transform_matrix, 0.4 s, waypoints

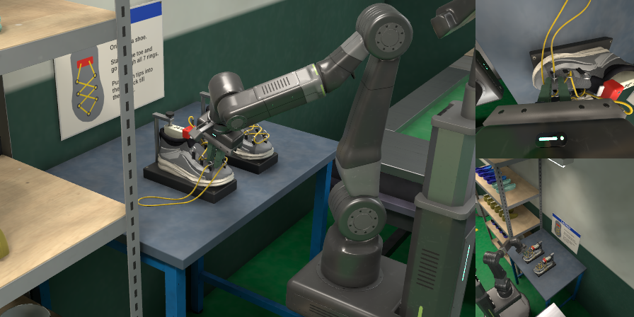R 403 110 98, 31 -21 -93, 95 1 31, 13. Base. Camera -530 1361 859, 51 -74 -44, -82 -58 3
matrix: 0.056 0.949 0.309 0.403 0.978 0.011 -0.210 0.110 -0.203 0.314 -0.928 0.098; gripper: 0.013
base: 0.000 0.000 0.000

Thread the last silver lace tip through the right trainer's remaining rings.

matrix: 0.052 0.950 0.308 0.404 0.981 0.009 -0.194 0.109 -0.187 0.312 -0.931 0.097; gripper: 0.000
